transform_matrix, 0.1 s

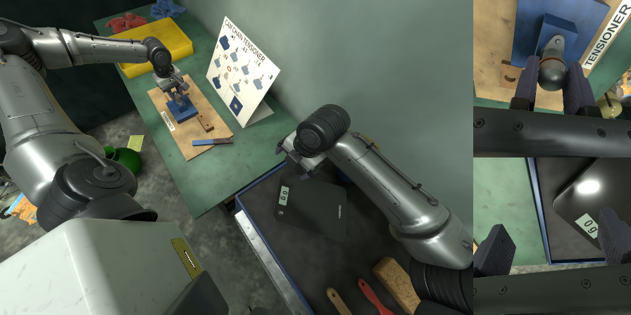R 442 79 200, 0 0 -100, 0 -100 0, 94. L 323 625 123, 0 -1 -100, -100 -3 0, 29. Base. Camera 197 46 638, 25 31 -92, 78 -63 0
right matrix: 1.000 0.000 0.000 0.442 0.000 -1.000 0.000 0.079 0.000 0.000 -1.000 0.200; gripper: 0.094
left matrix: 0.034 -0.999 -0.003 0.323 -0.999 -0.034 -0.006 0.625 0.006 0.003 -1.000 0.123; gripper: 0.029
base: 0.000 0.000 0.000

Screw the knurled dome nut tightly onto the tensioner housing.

right matrix: 1.000 0.000 0.000 0.442 0.000 -1.000 -0.001 0.079 0.000 0.001 -1.000 0.201
left matrix: -0.433 -0.901 -0.001 0.324 -0.901 0.433 -0.001 0.624 0.002 0.001 -1.000 0.122; gripper: 0.023
